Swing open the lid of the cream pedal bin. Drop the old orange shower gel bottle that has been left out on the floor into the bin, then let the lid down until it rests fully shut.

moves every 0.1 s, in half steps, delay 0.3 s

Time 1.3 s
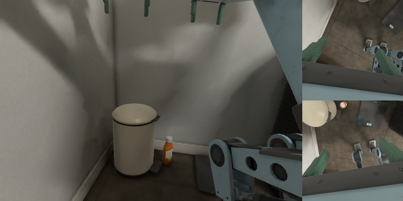C520 R556478437500600500598500519110e633433437 L479480389500600499598500519110e451454323

hold
R500506500e498514504 L500506500e500506500
R500522502e497542510 L500520502e498526504
R500540502498500500500e495566518 L500538502498500500500e497546508
R498552502e492578519 L500550502e497560510
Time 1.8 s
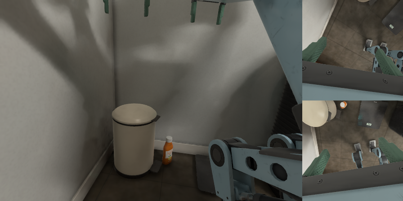C520 R556479437500600500598500519110e633434437 L479480389500600499598500519110e451454323

R500554500e492578519 L500554502e497568508
R500552500e495574518 L500552500e497572508
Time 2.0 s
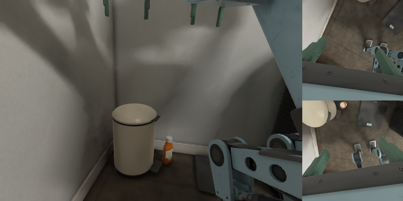C520 R556483438500600499598500519110e632441439 L479485389500600499598500519110e451459324

R500548500e495568518 L500548500e499568508
R500538498e493560515 L500538498e500556506
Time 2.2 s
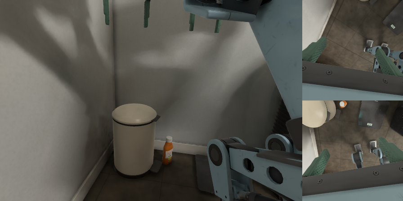C520 R556489438500600499598500519110e632450441 L479491390500600498598500519110e451466325

R500522498502500500500e493546511 L500524498502500500500e500540504
R500506498e494526506 L500508498
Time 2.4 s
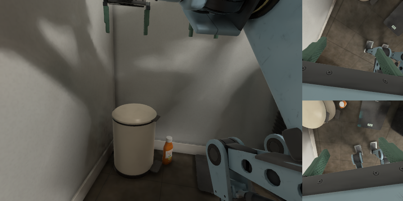C520 R556494438500600499598501519110e632454442 L479495390500600498598500519110e451470326

Re498504500
hold
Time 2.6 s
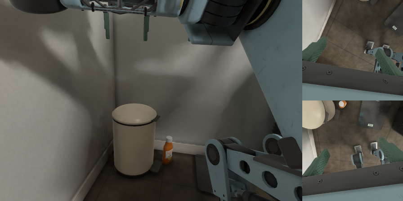C520 R556498438500600499598501519110e631461444 L479499389500600499598500518110e451477326

hold
L500502500
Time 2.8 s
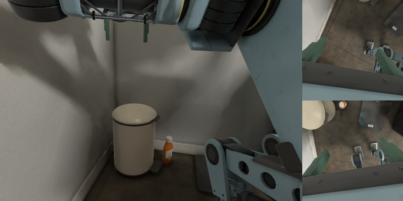C520 R556497437499600500598501519110e630464444 L479499389500600500598500519110e451479327

hold
L498502500500498500500
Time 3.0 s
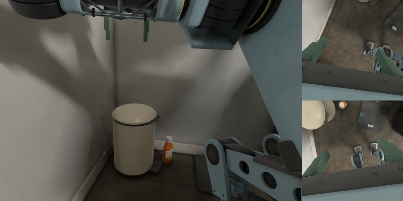C520 R556497437499600500598501519110e630464444 L479499389500600500598500519110e451479326

L496506502500496500500
L492512503502492500500
L488518505502490502500
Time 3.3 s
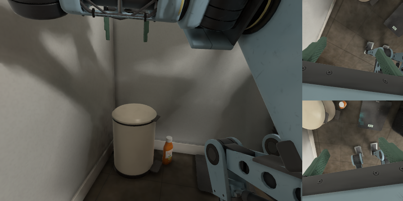C520 R556498437500600500598500519110e630464444 L479499389500600499598500519110e451479326

L483524507502486502500
L481528507504482502500e505518488
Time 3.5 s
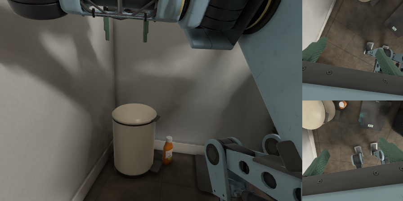C520 R556498437500600500598500519110e630464444 L479500389500600499598500520110e451479326

L477534506506480504500e505524484
L473540508506478504500e505522482
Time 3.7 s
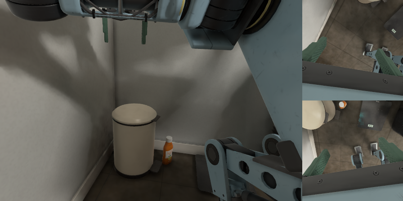C520 R556498437500600500598500519110e630464444 L477502390499600500597501524110e451480325

L471546508506474504500e507526483
L471552506506474504500e509532485
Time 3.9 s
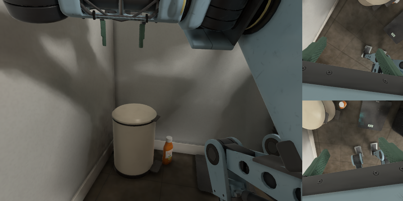C520 R556498438500600500598500519110e630464444 L475506391498600502595501532110e452483323

L469556506506474506500e509534483
L469562506508472507500e512536479
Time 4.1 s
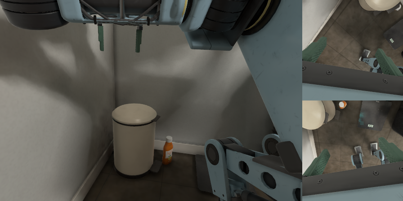C520 R556498438500600500598500519110e630464444 L471511391496600503591502541110e452486321

L472568504508472505500e514538477
L478572504508472505500e516542481
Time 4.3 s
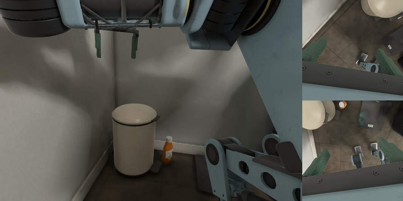C520 R556497437500600500598500519110e630464444 L468516392494600505587503550110e453489319

L482574505508472507500e517550485
L486578505510474507500e520548481
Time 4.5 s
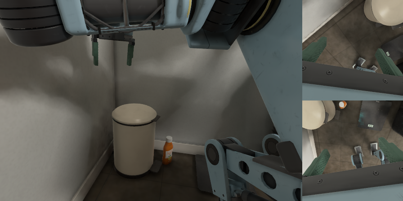C520 R556498438500600500598500519110e630464444 L465524393491599507581503559110e455493317

L491582507510476507500e521552484
L501582508511480507500e525554488
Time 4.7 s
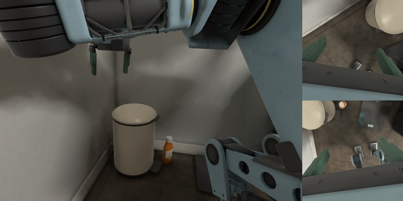C520 R556498437500600500598500519110e630464444 L463530393489599507575503566110e456496316

L511582511512482505500e527556490
L519580514512484503500e529556492
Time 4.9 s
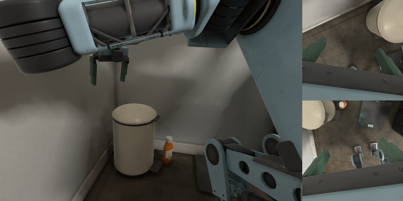C520 R556498438500600500598500519110e630464444 L461541394485598510566503575110e459504313

L527576518514486503500e530556496
L538572523516488503500e532556499
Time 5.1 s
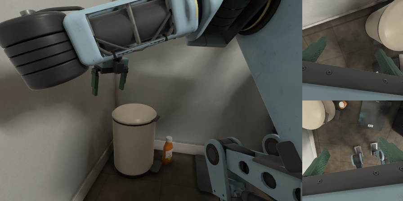C520 R556498438500600500598500519110e630464444 L461548395482598512562502578110e460507313

L546566526516492503500e534554503
L554560528516494501500
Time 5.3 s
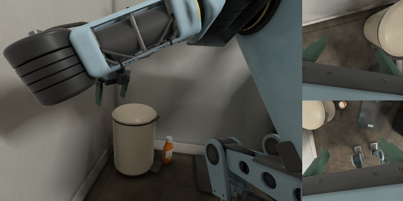C520 R556498438500600500598500519110e630464444 L463557397480597515557499582110e463513312

L562554533518496499500
L567546535520498500500e533548509
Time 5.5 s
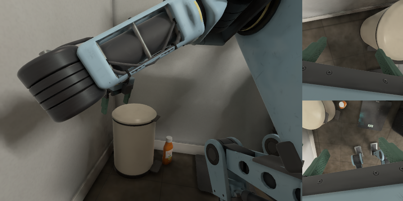C520 R556498438500600500598500519110e630464444 L469567400478595520552494585110e469522312

L571538536520500498500e531542510
L573530536518502497500e533540513
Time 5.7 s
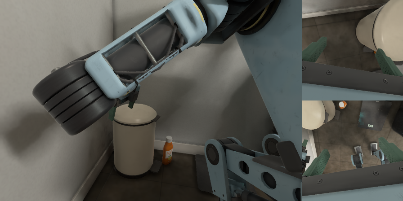C520 R556498437500600500598500519110e630464444 L473572402477594524551491586110e470525313

L575522536518504497500e533536515
L575516536518504495500e529532514
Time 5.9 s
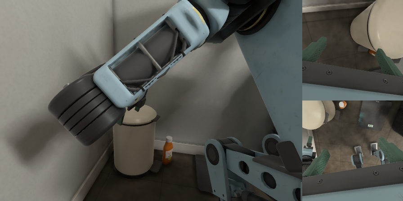C520 R556498438500600500598500519110e630465444 L482578407476592532550483585110e476533315

L574510534518504495500e527530514
L570506530516504495500e525526514
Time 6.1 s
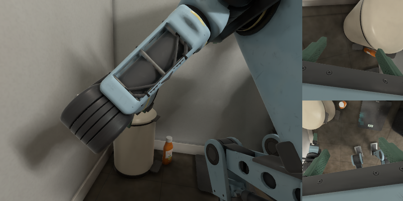C520 R556498437500600500598500519110e630464444 L491581411477589539551477583110e480537317

L564500525516506495500e521522512
L556498522514506495500e519518512
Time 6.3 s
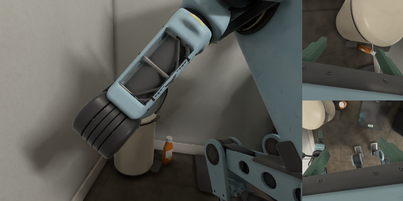C520 R556498438500600500598500519110e630464444 L499583415479587545551470580110e483540318

L551496520512504495500e517516511
L541496515510504497500e513512509
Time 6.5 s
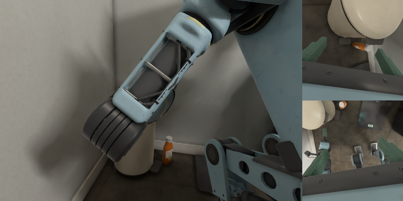C520 R556498438500600500598500519110e630464444 L505583418481585550552466578110e484542319

L531496512508504497500e510508507
L521496508e508504505
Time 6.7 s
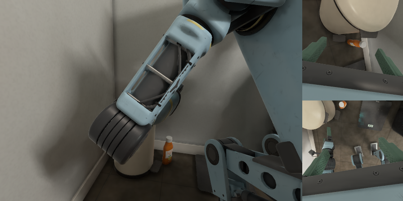C520 R556498438500600500598500519110e630464444 L512583421484582556553460575110e487545321

L512498503502500500500e504502502
L504500500502500500500e500502500
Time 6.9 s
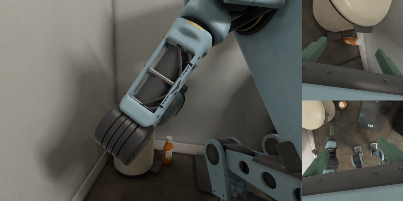C520 R556498438500600500598500519110e630464444 L517583423485580559554456572110e488546322

hold
hold
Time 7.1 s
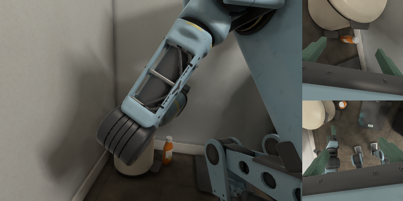C520 R556498437500600500598500519110e630464444 L518582423486579560554455571110e489546322

L500502502500500500460
L497510508500500500460
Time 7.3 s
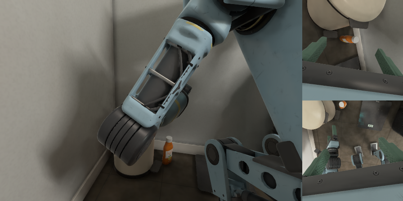C520 R556498438500600500598500519110e630465444 L519582423486578560554455571110e489546322

L497520518500500500460
L494530524500500500460
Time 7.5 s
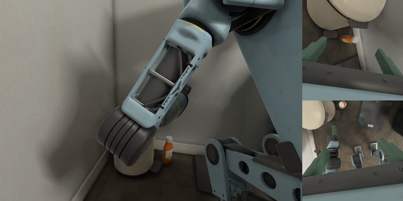C520 R556498437500600500598500519110e630464444 L519582423486578561554455571110e489546322

L494536528500500500460
L494538530500500500460
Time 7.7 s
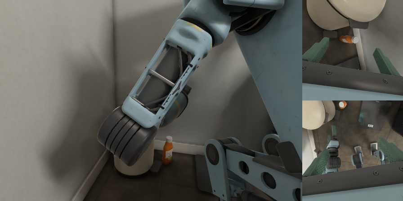C520 R556498438500600500598500519110e630464444 L518584425486578561554455571086e490547323

L494538532500502500460
L492538529500502500465
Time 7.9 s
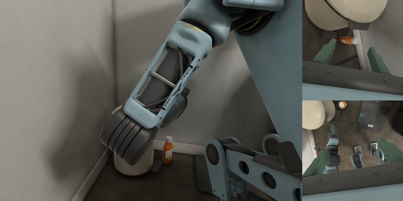C520 R556498438500600500598500519110e630464444 L518587428486578561554455571057e491548325

L492538529
L492538529e506506527
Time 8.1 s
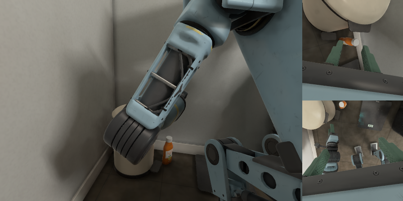C520 R556498437500600500598500519110e630464444 L517591430486578561554455571035e492549327

L492536529
L492536529
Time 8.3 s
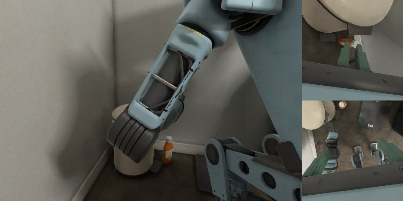C520 R556498437500600500598500519110e630464444 L516596434486578561554455571000e493551330

L492536527
L492528521
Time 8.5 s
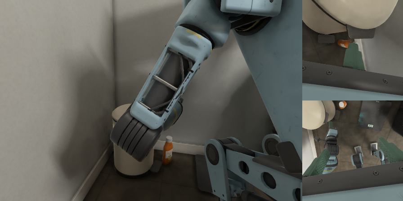C520 R556498437500600500598500519110e630464444 L515599437486578561554455571000e493551332

L495514514
L497486508
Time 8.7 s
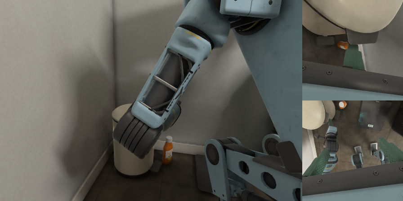C520 R556498437500600500598500519110e630464444 L514604441486578561554455571000e495552336

L500458502
L496436502500500502500e478488504
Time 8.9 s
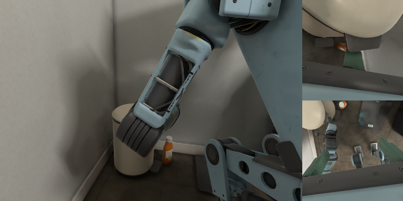C520 R556498438500600500598500519110e630464444 L513607443486578561554455571000e495553337

L492420503502500504500e473486508
L483408509504498504500e473486512
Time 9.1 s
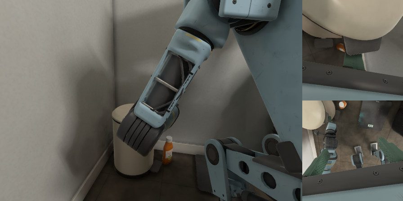C520 R556498438500600500598500519110e630464444 L513605444487578561554455571000e495552337

L477400512504500506500e470484520
L471398516502500506500e468480526
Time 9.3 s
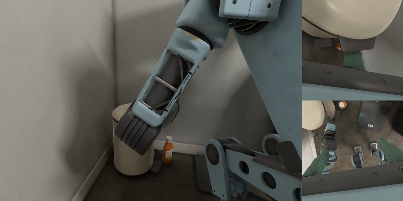C520 R556498438500600500598500519110e630464444 L513599444486578561555455571000e493551338

L465400517502500506500e466478529
L456404521504500506500e463474531
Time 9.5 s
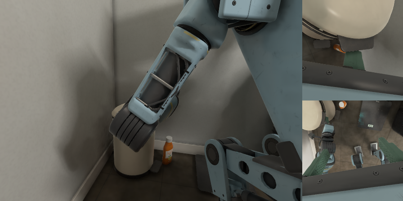C520 R556498438500600500598500519110e630464444 L511586444485577562555455570000e488549340

L448412524504500506500e463470533
L440418527504500506500e463468533
